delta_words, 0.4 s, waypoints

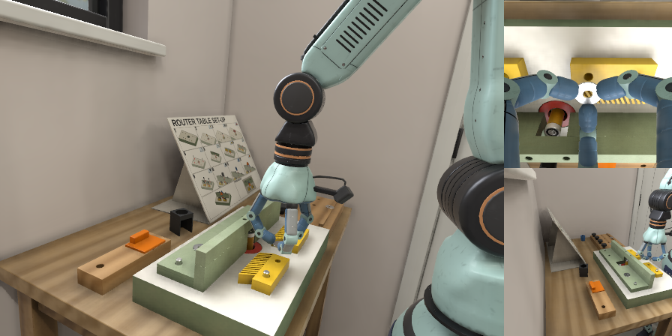R 75 246 477, 0 100 0, -81 0 -58, 19, tips 0 -18 132, 16 8 132, -15 9 133. Base. Camera 312, 2 23 97, 99 -10 0

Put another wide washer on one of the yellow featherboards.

R down 3 tipaway 0 close 15t500505497i492496495m508495495 B500500500
